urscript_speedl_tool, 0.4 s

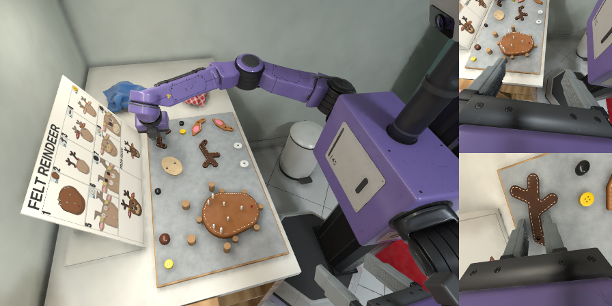R -215 624 605, -5 94 35, 99 0 16, 28. L 219 422 117, -31 55 77, 95 18 25, 94. Base. Camera 661, 4 76 65, 100 -6 0

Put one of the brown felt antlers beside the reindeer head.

speedl(in_tool([-0.004, -0.001, 0.012, 0.00, 0.00, 0.00]), a=5) # right
rq_move(180) # right
speedl(in_tool([0.000, 0.000, 0.000, 0.00, 0.00, 0.00]), a=5) # left
rq_move(0) # left
set_base([0.000, 0.000, 0.000])
